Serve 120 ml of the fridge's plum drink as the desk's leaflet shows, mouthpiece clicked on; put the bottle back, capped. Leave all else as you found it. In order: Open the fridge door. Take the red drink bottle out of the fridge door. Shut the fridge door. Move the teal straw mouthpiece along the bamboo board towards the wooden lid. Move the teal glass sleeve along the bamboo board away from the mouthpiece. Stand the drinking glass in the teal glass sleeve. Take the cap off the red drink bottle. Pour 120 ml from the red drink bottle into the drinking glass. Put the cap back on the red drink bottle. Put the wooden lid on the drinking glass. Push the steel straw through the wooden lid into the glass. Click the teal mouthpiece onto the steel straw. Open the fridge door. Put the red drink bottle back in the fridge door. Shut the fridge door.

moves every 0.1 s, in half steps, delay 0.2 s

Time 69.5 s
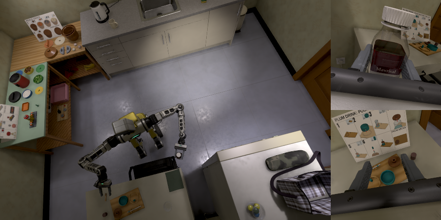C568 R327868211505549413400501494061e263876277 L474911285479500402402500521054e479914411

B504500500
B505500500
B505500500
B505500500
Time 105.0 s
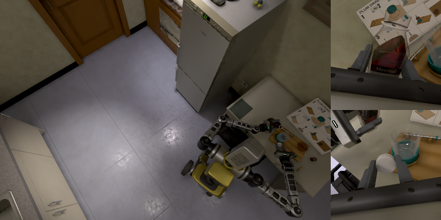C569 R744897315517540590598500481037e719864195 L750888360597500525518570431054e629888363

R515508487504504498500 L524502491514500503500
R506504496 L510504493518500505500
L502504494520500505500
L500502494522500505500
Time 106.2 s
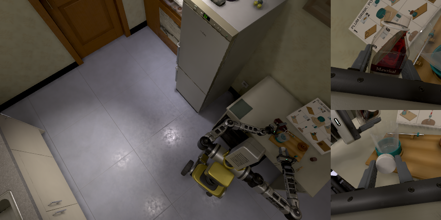C569 R750901310522534591597500476037e717862194 L759889356597500524511589455054e635883358

L500500500502500502500
L498502498506502502500
L498500498508502502500
L500500500506500502500
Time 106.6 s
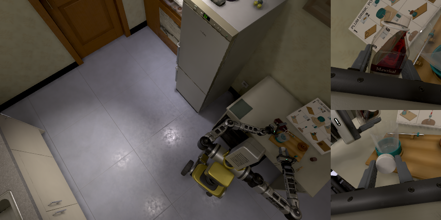C569 R750901310522534591597500476037e717862194 L759890356597500524511589455054e635883358

L500500502506500502500
L500500500508500502500
L500500502508500502500
L500498500506500502500
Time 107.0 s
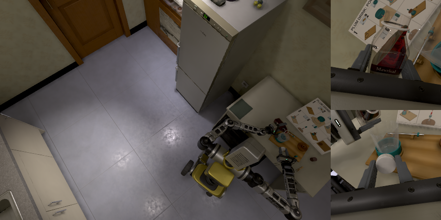C569 R750901310522534591597500476037e717862194 L759890355597500523509591460054e635883358

L498500500506500502500
L498500500506500502500
L500500500508500502500
L500498500508500502500
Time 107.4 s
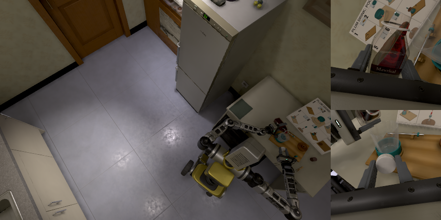C569 R750901310522534591597500476037e717862194 L758890356597501524508593465054e635882359

L500496500506500502500
L500496500506500502500
L500498500506500502500
L500498500508500502500
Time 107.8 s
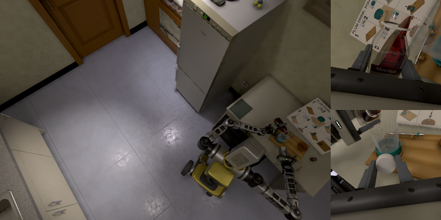C569 R750901310522534591597500476037e717862194 L758890356597501524507595469054e635881359

L500498500508500502500
L500498500506500502500
L500498500506500500500
L500498500506500500500
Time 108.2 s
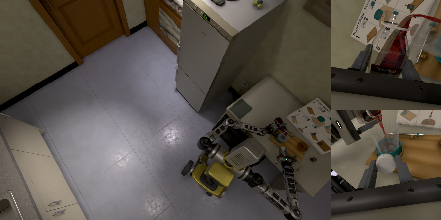C569 R750901310522534591597500476037e717862194 L759890356597501524506596474054e635880359

L500498500506500502500
L500496500508500502500
L498498500508500502500
L498498500506500502500e504486502
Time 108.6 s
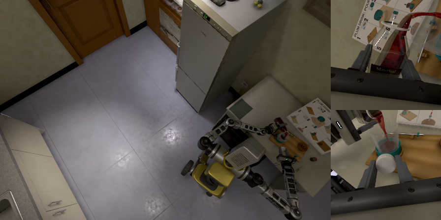C569 R750901310522534591597500476037e717862194 L759890356597500524505597478054e635880359

L500496500506500502500e500482502
L500496500508500502500
L500498500506500502500
L500498500506500502500
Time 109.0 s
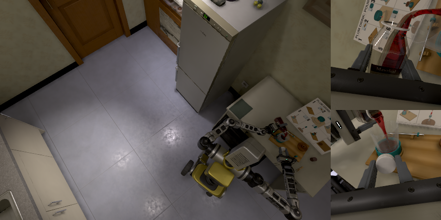C569 R750901310522534591597500476037e717862194 L758889356597500523504598483054e636877359

hold
L500498500
hold
hold
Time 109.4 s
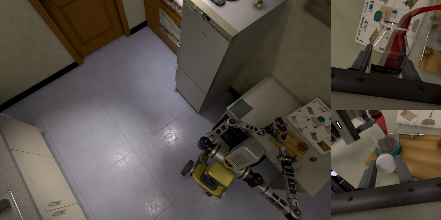C569 R750901310522534591597500476037e717862194 L758889356597500524503599487054e636876359

hold
hold
hold
hold
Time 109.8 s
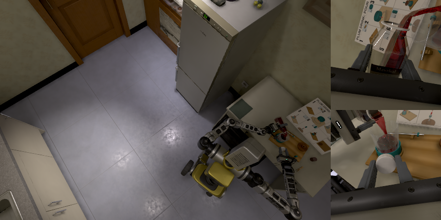C569 R750901310522534591597500476037e717862194 L758889356597500524503599487054e636876359

hold
hold
hold
hold
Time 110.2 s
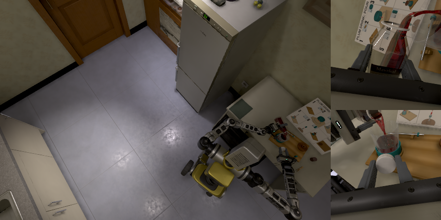C569 R750901310522534591597500476037e717862194 L758889356597500524503599487054e636876359

hold
hold
hold
hold
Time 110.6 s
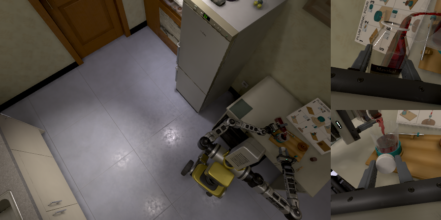C569 R750901310522534591597500476037e717862194 L758889356597500524503599487054e636876359

hold
hold
L500502500494500498500
L500504500484500497500
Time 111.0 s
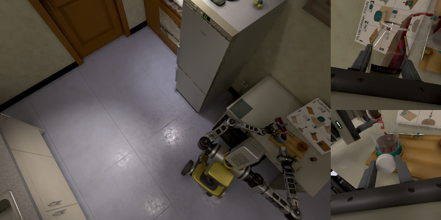C569 R750901310522534591597500476037e717862194 L758889356597500524503599487054e636876359

L500504500476500495500
L500502500472500494500
L500500498469500492500
L500498498469500492500
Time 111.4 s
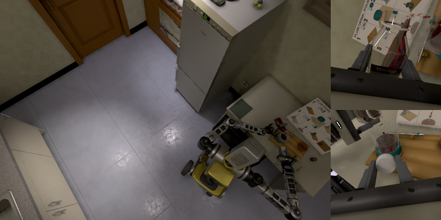C569 R750901310522534591597500476037e717862194 L759890356597501523506596473054e635879359

L500494500469500492500
L498494502469500492500
L498492506470500494500
L498492508470500494500
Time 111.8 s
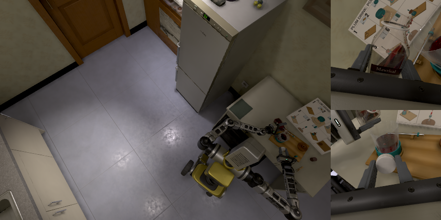C569 R750901310522534591597500476037e717862194 L759889356597500523512587452054e635883358

L498490508474500493500
L498492504478500493500
L498496502486500497500
hold
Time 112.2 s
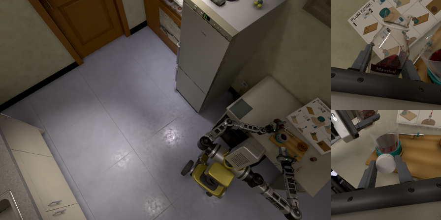C569 R750901310522534591597500476037e717862194 L758888357597500523515575436054e634884359

hold
hold
hold
hold
